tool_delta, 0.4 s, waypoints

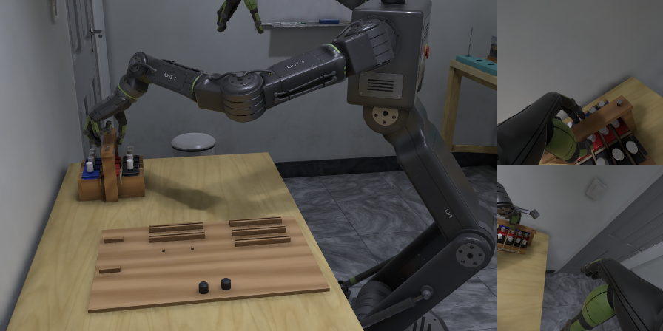R -23 226 1587, 0 100 0, -93 0 36, 96, tips 15 -12 123, 21 106 124, 4 106 125, -13 107 122, -28 104 102. L -360 475 1364, -3 99 10, 99 2 15, 37, tips 16 -20 125, 23 -72 125, 6 -72 125, -10 -41 62, -21 -39 56. Base. Camera 611, 0 37 93, 100 0 0

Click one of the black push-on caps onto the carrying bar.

R500500500t500500500 L478512448501499489490t499495500i501504500m500504500r500501503l500500503 B500500500
